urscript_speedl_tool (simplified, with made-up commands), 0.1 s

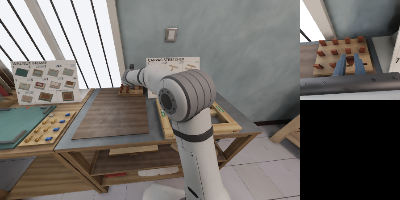R -123 354 672, -7 59 80, 100 0 8, 19. Base. Camera 461, 0 60 80, 100 0 0

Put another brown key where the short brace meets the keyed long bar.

speedl(in_tool([-0.069, 0.169, -0.087, -0.09, -0.59, 0.08]), a=5)
rq_move(215)
set_base([0.000, 0.000, 0.00])
